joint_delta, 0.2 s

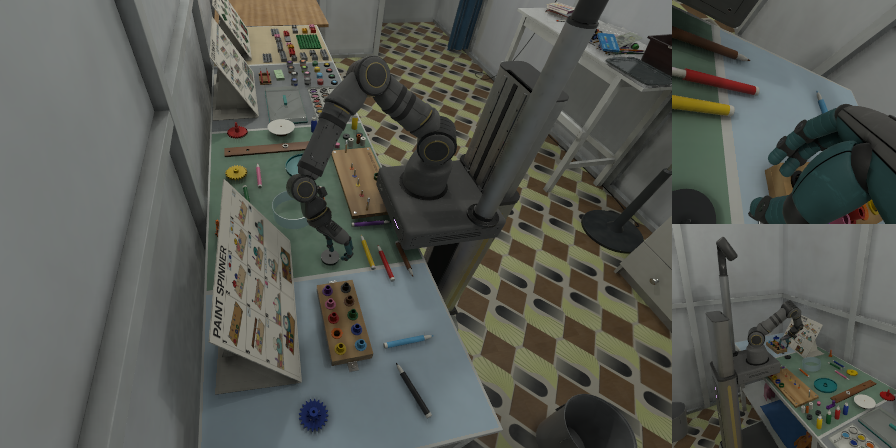R joints 22 47 47 104 1 58 -117, 363 178 83, -1 1 -100, -72 70 2, 28, tips 13 19 105, 20 60 105, 5 60 105. Torso joints 573. Base. Camera 525 754 858, -17 -65 -74, -98 20 5

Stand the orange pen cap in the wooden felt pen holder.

R666416518640559444463501t500500500i500500500m500501500 B500500500
